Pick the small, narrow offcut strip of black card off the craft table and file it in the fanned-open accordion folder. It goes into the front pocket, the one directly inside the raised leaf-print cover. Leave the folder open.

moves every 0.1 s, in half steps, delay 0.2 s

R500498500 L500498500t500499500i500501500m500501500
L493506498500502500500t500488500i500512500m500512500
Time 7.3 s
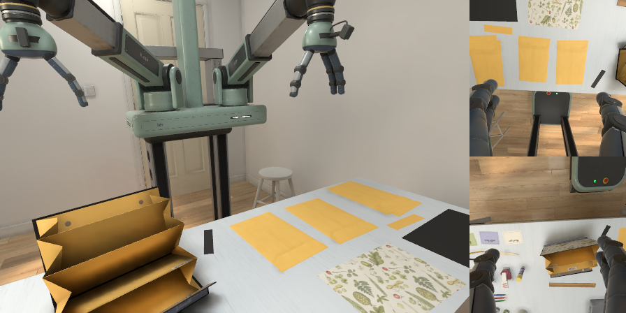C514 R398501382500600500588500548126t500425646i512574647m488574647e402448405 L550501407500600500412500452126t500575645i512426647m488426647e542447430

L479520494500504500500i500512500m500512500
L458540488500506500500t500489500i500511500m500511500
L438558482500510500500t500493500i500511500m500511500
L424570479500512500500t500494500i500511500m500511500
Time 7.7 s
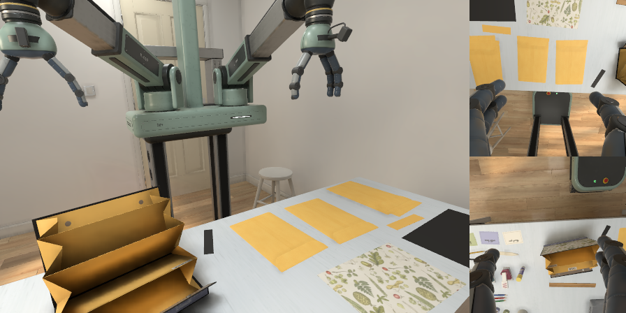C514 R397501382500600500588500548126t500425646i512574647m488574647e402448405 L548503406500600500412500453110t500564646i512437647m488437647e541448429

L419578476500514500500t500495500i500511500m500511500
L416578475500514500500t500494500i500511500m500511500
L416580475500514500500t500493500i500511500m500511500
L416582475498514501500t500492500i500511500m500511500
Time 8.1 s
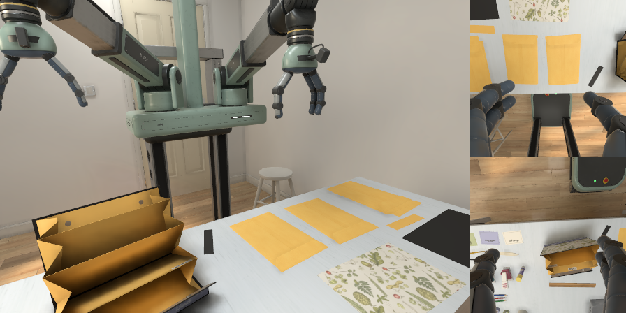C514 R397501382500600500588500548126t500425646i512574647m488574647e402448405 L536514403500600500409500459090t500557646i512450647m488450647e531456427

L417582477498514501500t500491500i500512500m500512500
L419582476498514501500t500491500i500512500m500512500
R503498501 L419582476500514500500t500491500i500512500m500512500
L419582476501514502500t500492500i500511500m500511500
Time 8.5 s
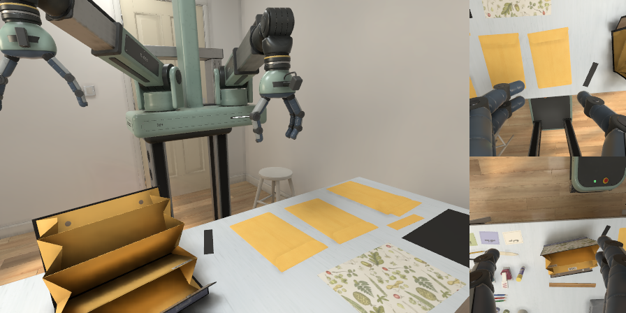C514 R397501382500600500588500548126t500425646i512574647m488574647e402448405 L522528399500600500406500466067t500547646i512463647m488463647e520468424

L419584476501514502500t500489500i500506500m500506500
L421584475498512501500t500488499i500504499m500504499
L421586475498514501500t500488500i500502500m500502500
L422586475498514501500t500498499i500504499m500504499
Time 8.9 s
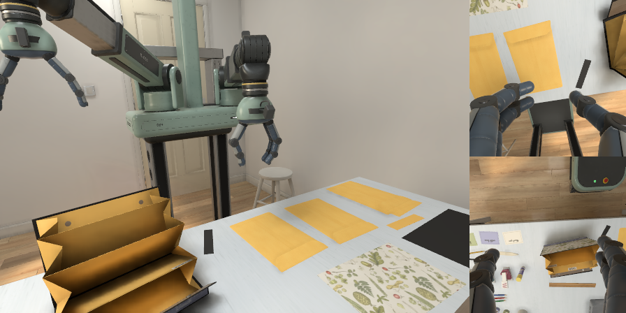C514 R398501382500600500588500548126t500425646i512574647m488574647e402448405 L509542394500600501403500474044t500536646i512474647m488474647e509479420

L424586474500514500500t500495498i500507498m500507498
L424588474500514500500t500496499i500502499m500502499
L425588476500514500500t500491498i500503499m500503499
L429590475498512501500t500498501i500496501m500496501
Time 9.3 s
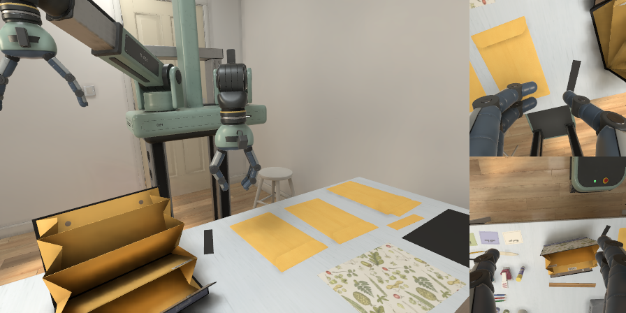C514 R398501382500600500588500548126t500425646i512574647m488574647e402448405 L496556390500600500402500482031t500528645i512479645m488479645e498491416

L433594475499508503500t500499500i500500501m500500501
L439590475t500502501i500497501m500497501
L449584479
L461570483500502500500
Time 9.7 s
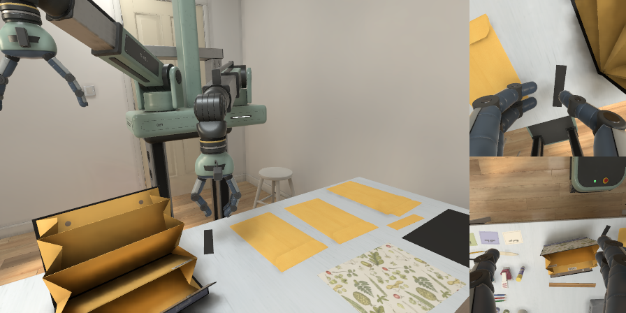C514 R398501382500600500588500548126t500425646i512574647m488574647e402448405 L484571386500600500401500488028t500524645i512478646m488478646e487504411

L473556488
L485536492
hold
hold
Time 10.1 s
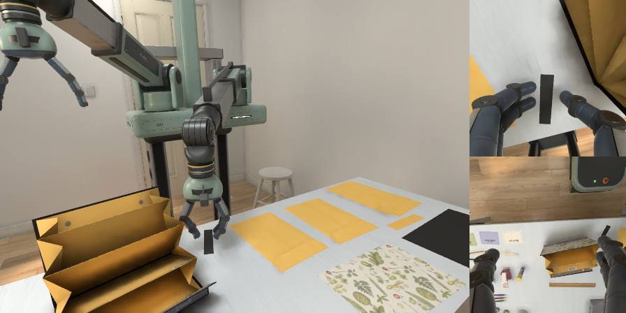C514 R398501382500600500588500548126t500425646i512574647m488574647e402448405 L478583383500600501401500489030t500524645i512477646m488477646e481515407

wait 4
L503496501
hold
hold
hold
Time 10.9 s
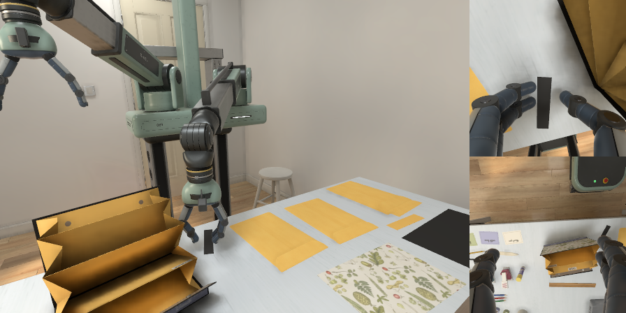C514 R398501382500600500588500548126t500425646i512574647m488574647e402448405 L477584383500600500401500489030t500524645i512477646m488477646e480517407

L503500501
L503510503
L506522506498498501500
L506532506
L506536506
L505532503
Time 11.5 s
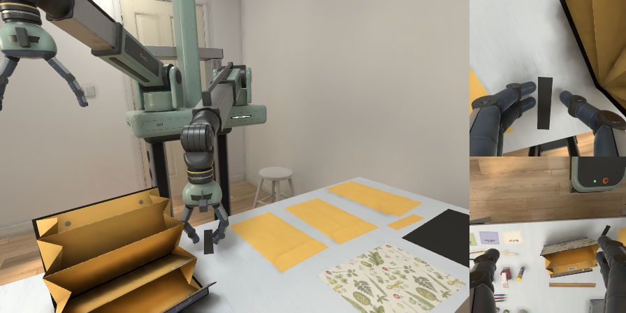C514 R398501382500600500588500548126t500425646i512574647m488574647e402448405 L478586383500600500401500489030t500524645i512477646m488477646e481518407

L503526503
L503520501
L501516502
L501512502t500501501i500499501m500499501
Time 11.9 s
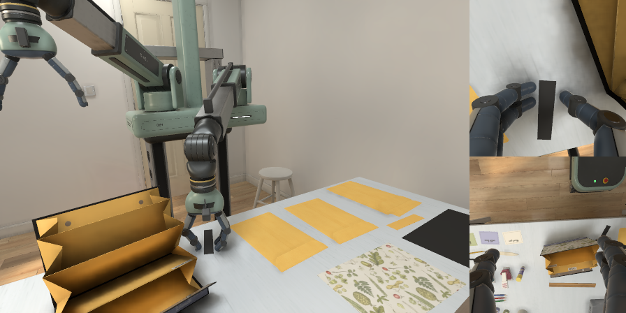C514 R398501382500600500588500548126t500425646i512574647m488574647e402448405 L479591384500600500401500488030t500524645i512477646m488477646e481523408

L501508502
L501506502
L501504502t500496501i500504501m500503501
Lm500504500
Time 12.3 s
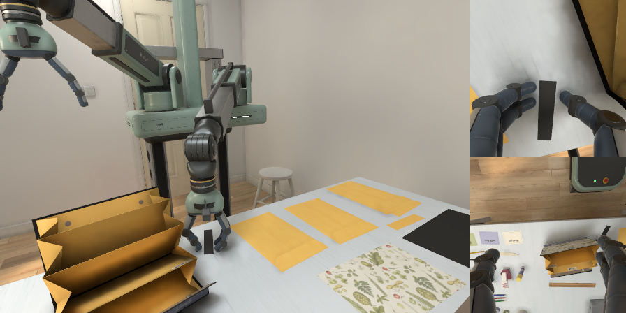C514 R398501382500600500588500548126t500425646i512574647m488574647e402448405 L478591384500600499401500488030t500524645i512477646m488477646e481523408

Lt500495500i500505500m500505500
Lt500494500i500506500m500505500
L503504501t500494499i500506499m500505500
Lt500494500i500505500m500505500
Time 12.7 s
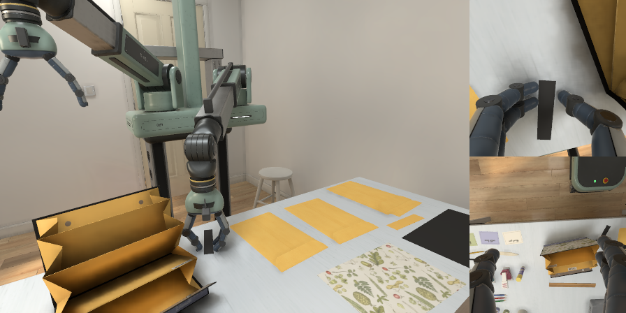C514 R398501382500600500588500548126t500425646i512574647m488574647e402448405 L478591384500600499401500488024t500522646i512480647m488481646e481523408

Lt500494500i500505500m500505500
Lt500495500i500505500m500505500
Lt500494500i500505500m500505500
Lt500494500i500505500m500505500
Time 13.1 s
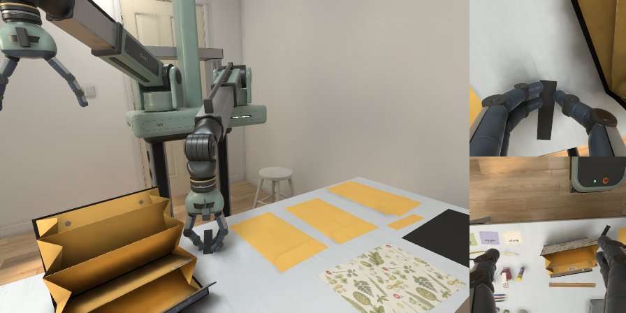C514 R398501382500600500588500548126t500425646i512574647m488574647e402448405 L478591384499600499401499488012t500516646i512486647m488486647e481523408

Lt500494500i500505500m500505500
Lt500493500i500505500m500506500
L503504501t500493499i500506500m500507499
L503504501t500497499i500506500m500508499
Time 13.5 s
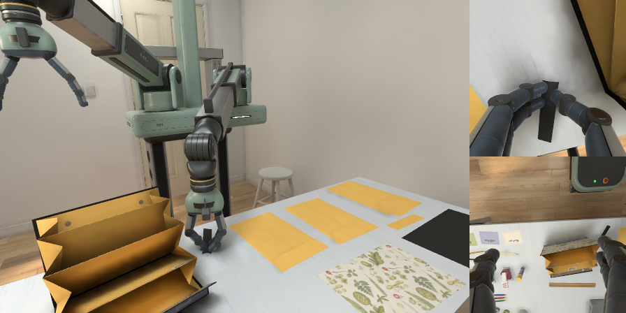C514 R398501382500600500588500548126t500425646i512574647m488574647e402448405 L478590384500600499401499488004t500512647i512492647m488489648e481523408

Li500502499m500508498
Lm500508499
L500504500t500491496i500506497m500506497
Lt500485494i500511496m500509495
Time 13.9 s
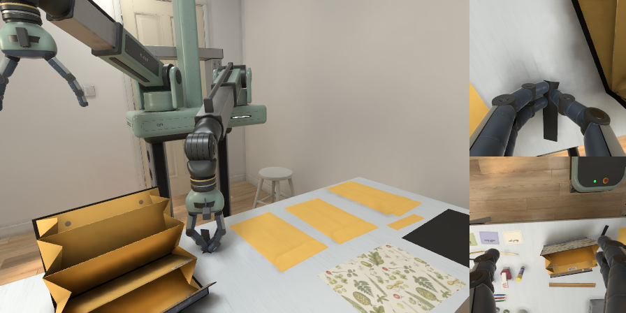C514 R398501382500600500588500548126t500425646i512574647m488574647e402448405 L479590384500600499401500488002t500512647i512493648m488493648e482523408

Lt500480491i500514494m500513493
L501502502
hold
hold
L500490500t500485493m500513494
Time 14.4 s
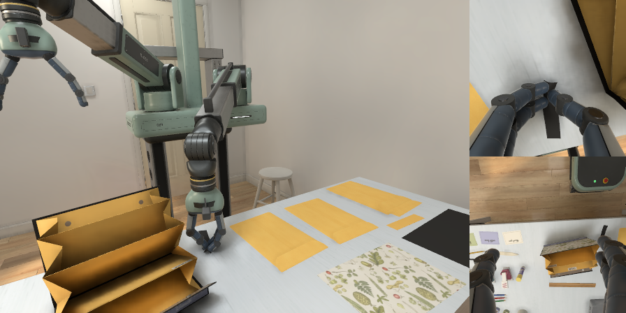C514 R398501382500600500588500548126t500425646i512574647m488574647e402448405 L479590384500600499401500488000t500508646i512493647m488493647e481522408

L500478500t500486494i500512495m500511495
L500454500497504503500t500488494i500511495m500510495
L498432501493510504500t500490495i500509496m500509496
L497408499488520508500t500494497m500505498
L493392498480528511500i500505498
